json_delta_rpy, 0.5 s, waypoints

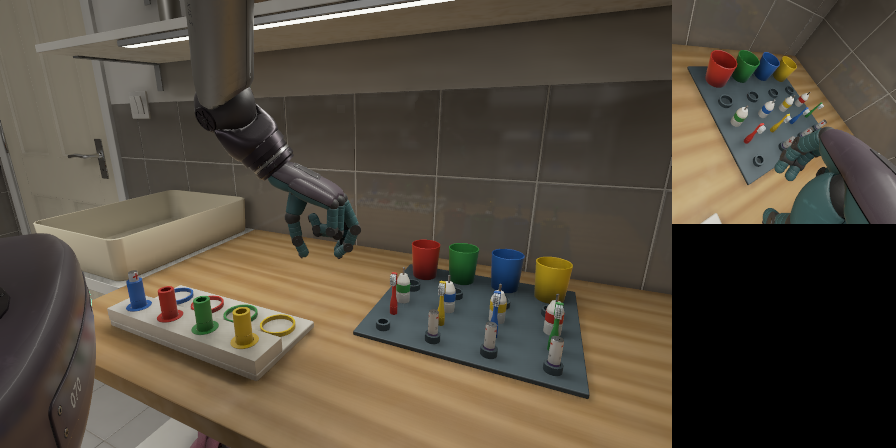R 436 237 150, 1 0 -100, 89 -46 1, 37, tips 15 21 124, 23 73 125, 6 72 125, -10 40 66, -21 39 60. Base. Camera 196 -241 351, 46 84 -29, 87 -49 -3

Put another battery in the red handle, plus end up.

{"arm": {"position": {"x": 129.6, "y": -106.7, "z": -33.2}, "rotation": {"roll": -0.1, "pitch": 0.6, "yaw": 0.0}, "grip": 0.38, "thumb": {"thumb_x": -0.1, "thumb_y": 0.1, "thumb_z": 0.0}, "index": {"index_x": 0.0, "index_y": -0.1, "index_z": 0.0}, "middle": {"middle_x": -0.3, "middle_y": 0.6, "middle_z": 0.0}, "ring": {"ring_x": -0.1, "ring_y": 0.0, "ring_z": 0.1}, "little": {"little_x": 0.3, "little_y": 0.0, "little_z": 0.1}}, "base": {"forward": 0.1, "left": 0.1, "turn_left": 0.0}}
